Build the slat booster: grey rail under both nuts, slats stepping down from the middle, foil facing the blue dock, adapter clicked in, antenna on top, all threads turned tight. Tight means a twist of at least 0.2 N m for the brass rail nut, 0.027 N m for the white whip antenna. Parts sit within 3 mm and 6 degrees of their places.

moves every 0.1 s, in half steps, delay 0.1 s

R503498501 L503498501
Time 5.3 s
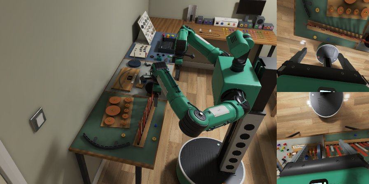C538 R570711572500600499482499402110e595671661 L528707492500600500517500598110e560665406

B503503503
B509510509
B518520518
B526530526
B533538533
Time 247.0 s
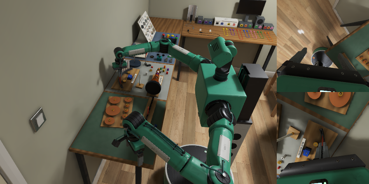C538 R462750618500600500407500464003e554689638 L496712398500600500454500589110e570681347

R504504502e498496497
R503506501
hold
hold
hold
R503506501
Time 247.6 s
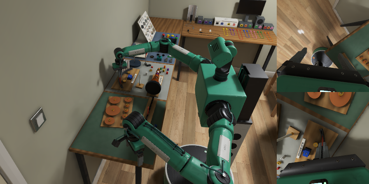C538 R462751618500600500407500464003e554688638 L496712398500600500454500589110e570681347

R503514501
R503518501
R503514501
R503508501500494500500
R503504501500490500500
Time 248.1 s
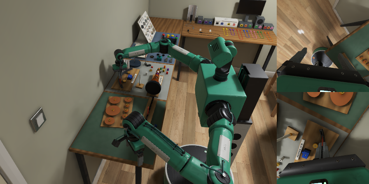C538 R463754618499600500407500462003e554690638 L496712398500600500454500589110e570681347

hold
hold
R501504502500498500510
R501504502500498500506
hold
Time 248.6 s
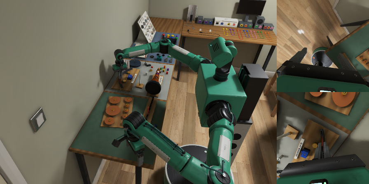C538 R462755618500600500409500459007e554690638 L496712398500600500454500589110e570681347

hold
R503494498
R504486499
R503474501
R501462502
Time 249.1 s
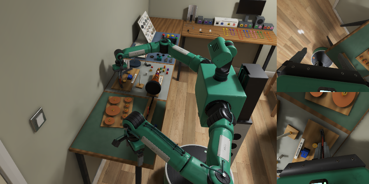C538 R463752618500600500409500459007e554689638 L496712398500600500454500589110e570681347

R502456496
R509464482498490501500
R519476461500476500520
R533492427500454500500
R546504395500436500500
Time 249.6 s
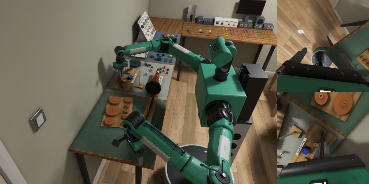C538 R466745609499600500418499443028e555686639 L496712398500600500454500589110e570681347

R553508381500430500500e494498494
R553508378500428500500e488498489
R553508378500426500500e477500479
R553510378499424498500e470502472
R555510377499422498500e466498467
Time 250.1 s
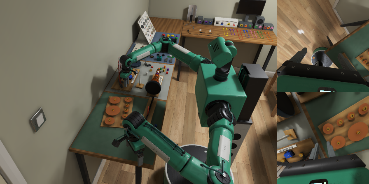C538 R481748573499600500480500402027e552685636 L496712398500600500454500589110e570681347

R553510378499424498500
R553508378500424500500
R553508378500424500500
R553508378500424500500
R553510381499426498500
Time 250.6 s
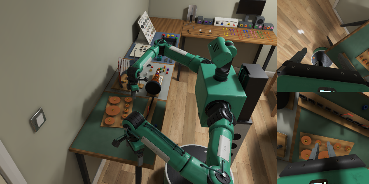C538 R495751539499600500550501413027e541686623 L496712398500600500454500589110e570681347

R553510381499426498500e449504423
R553508381500426500500e450498413
R551508382500428500500
R549508390500432500500
R539506414497446499500
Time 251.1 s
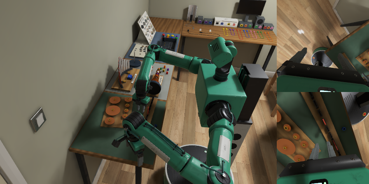C538 R507753510499600500591501458027e528687600 L496712398500600500454500589110e570681347

R527502443497464499500
R514500474500482500500
hold
hold
hold
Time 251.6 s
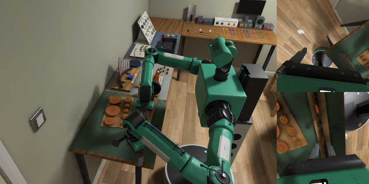C538 R510754502499600500597501474027e525688594 L496712398500600500454500589110e569681347

hold
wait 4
R504518502
R507536500
R506540501
R503534501498500501473
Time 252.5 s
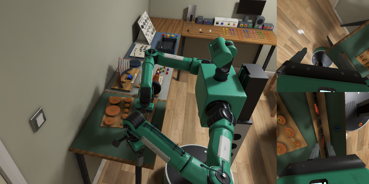C538 R511759502500600500597500474027e525691593 L496712398500600500454500589110e570681347

R503522501
hold
hold
R501494502
R501478502
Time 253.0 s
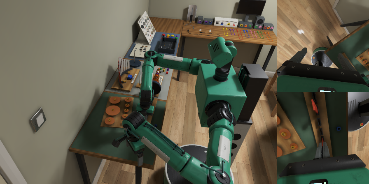C538 R511762502499600499597501474003e525693593 L496712398500600500454500589110e570681347

R498460504500502500500
R482454509500514500500
R463456520500528500500
R451468557500548500500e516476538
R447476593498566501500e528480568
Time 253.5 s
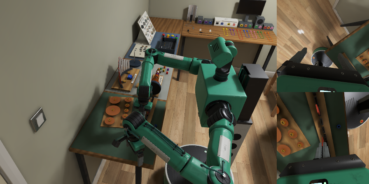C538 R505753505499600500592500460003e527687598 L496712398500600500454500589110e569681347

R451482614498574501500
R457486623500574500500
R458490624500572500500
R458494624500572500500
R458496624500574500500
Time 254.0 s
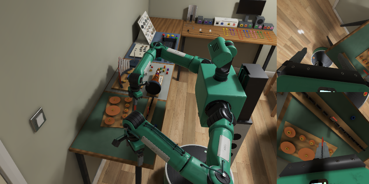C538 R492749537499600499546500411003e539686621 L496712398500600500454500589110e570681347

R458496624500576500500e541500554
R459496623500578500500e538498547
R459498623501578502500e538502542
R458500624501576502500e532504534
R457498623500574500500e529504529
